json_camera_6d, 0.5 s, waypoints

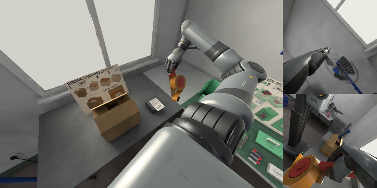R 209 -158 639, 1 67 74, -82 43 -38, 16, tips 16 30 123, 25 63 124, 6 62 124, -13 56 119. L -538 408 117, -53 24 81, 63 75 18, 28, tips 58 -103 74, 33 -143 96, 6 -153 101, -22 -144 97. Base. Head -45 48. Camera 711, 0 -67 -75
{"right": {"position": [0.209, -0.158, 0.639], "rotation": [0.579, 0.604, -0.548, -0.815, 0.434, -0.382], "gripper": 0.016, "thumb": [0.016, 0.030, 0.123], "index": [0.025, 0.063, 0.124], "middle": [0.006, 0.062, 0.124], "ring": [-0.013, 0.056, 0.119]}, "left": {"position": [-0.538, 0.408, 0.117], "rotation": [0.568, -0.609, 0.553, 0.630, 0.754, 0.184], "gripper": 0.028, "thumb": [0.058, -0.103, 0.074], "index": [0.033, -0.143, 0.096], "middle": [0.006, -0.153, 0.101], "ring": [-0.022, -0.144, 0.097]}, "base": [0.000, 0.000, 0.000], "head": [-0.783, 0.836]}

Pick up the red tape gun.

{"right": {"position": [0.214, -0.156, 0.631], "rotation": [0.580, 0.603, -0.547, -0.814, 0.438, -0.381], "gripper": 0.001, "thumb": [0.022, 0.066, 0.106], "index": [0.023, 0.043, 0.116], "middle": [0.006, 0.051, 0.120], "ring": [-0.013, 0.054, 0.119]}, "left": {"position": [-0.533, 0.411, 0.111], "rotation": [0.568, -0.612, 0.550, 0.627, 0.755, 0.192], "gripper": 0.028, "thumb": [0.058, -0.103, 0.074], "index": [0.033, -0.142, 0.097], "middle": [0.006, -0.153, 0.101], "ring": [-0.022, -0.144, 0.097]}, "base": [-0.080, -0.005, 0.149], "head": [-0.783, 0.837]}
